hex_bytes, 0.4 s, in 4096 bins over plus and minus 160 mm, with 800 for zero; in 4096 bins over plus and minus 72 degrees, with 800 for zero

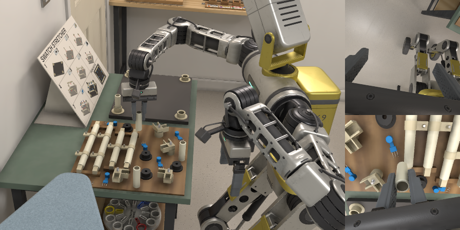R -71 814 1280, 0 100 -1, -98 0 -19, 20. L 175 696 850, 0 100 0, -11 0 99, 110. Base. Camera 920, 3 53 85, 100 -5 0

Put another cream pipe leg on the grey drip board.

25D7BB7E47F6802843FFF800800800800800800000800800800
